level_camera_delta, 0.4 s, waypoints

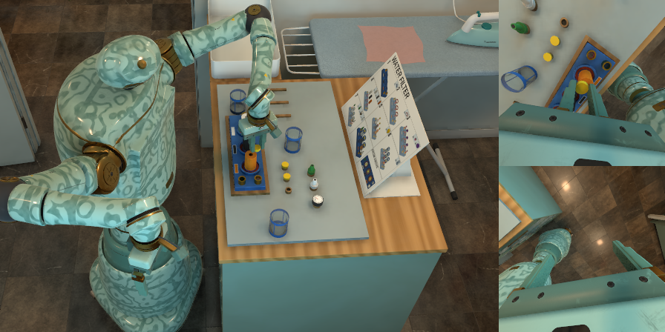R -184 1195 691, 0 100 0, -28 0 -96, 110. L 66 1385 1245, 1 100 0, -91 1 -41, 23. Base. Camera 2427, 2 77 64, 100 -3 0

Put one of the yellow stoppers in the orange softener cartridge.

R500500500500500500500 L483514510501500501498 B500500500
